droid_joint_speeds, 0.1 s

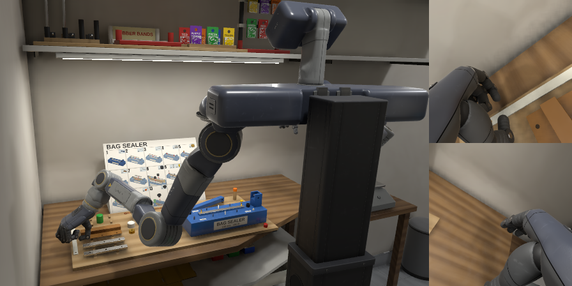R joints 47 82 -54 96 59 -97 35, 542 -240 362, 0 0 -100, 100 0 0, 96, tips 15 -12 123, 21 106 124, 4 106 125, -13 107 122, -28 104 102. L joints 65 34 -41 69 -13 -82 71, 405 599 30, 0 0 -100, 12 -99 0, 12, tips 18 -28 107, 18 -66 108, 6 -43 74, -10 -41 66, -22 -39 59. Torso joints 647. Base. Camera -736 491 657, 92 -30 -25, -30 -95 3

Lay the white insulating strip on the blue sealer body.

[0.00, 0.00, 0.00, 0.00, 0.00, 0.00, 0.00, 0.00, 0.000, 0.000, 0.000, 0.000, 0.000, 0.000, 0.000, 0.000, 0.000, 0.000, 0.000, 0.000, 0.000, 0.000, 0.000, -0.05, -0.02, 0.00, -0.15, -0.03, 0.14, 0.08, 0.87, 0.000, 0.000, 0.000, 0.000, 0.000, 0.000, 0.000, 0.000, 0.000, 0.000, 0.000, 0.000, 0.000, 0.000, 0.000, 0.000, 0.000, 0.000, 0.00]
